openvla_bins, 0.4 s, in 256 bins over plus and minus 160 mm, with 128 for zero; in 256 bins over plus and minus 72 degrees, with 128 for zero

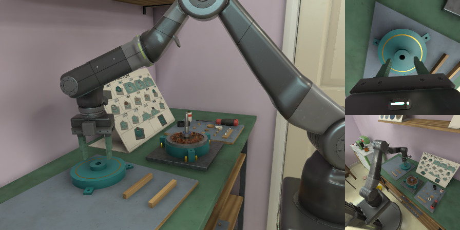R -222 118 771, 3 96 29, 100 -1 -5, 62. Base. Camera 403, -3 -96 -28

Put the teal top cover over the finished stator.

128 128 129 128 128 128 143 128 128 128
